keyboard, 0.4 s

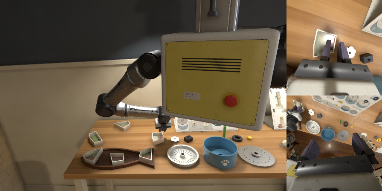R 419 202 1057, -6 100 2, 91 5 42, 94. L 85 605 1007, -3 86 51, 100 0 6, 22. Base. Camera 690, -2 35 94, 100 6 0

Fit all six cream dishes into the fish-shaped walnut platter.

L> d4 f8 w2 e1
